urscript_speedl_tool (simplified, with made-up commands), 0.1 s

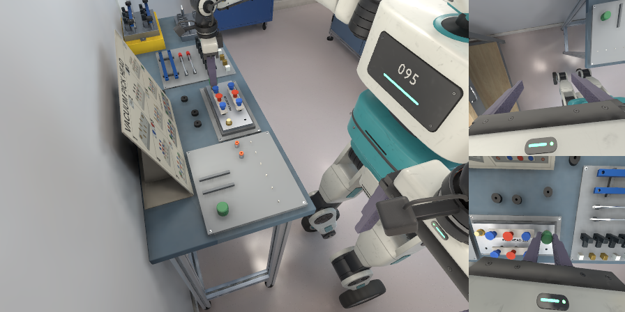R -100 597 828, 0 100 0, -17 0 98, 29. L 204 404 114, 0 100 0, -30 0 95, 128. Base. Camera 653, -3 78 62, 100 4 0

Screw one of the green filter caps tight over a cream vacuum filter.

right: speedl(in_tool([-0.001, 0.000, 0.043, 0.00, 0.00, 0.00]), a=5)
right: rq_move(214)
left: speedl(in_tool([0.000, 0.000, 0.000, 0.00, 0.00, 0.00]), a=5)
left: rq_move(0)
set_base([0.000, 0.000, 0.00])
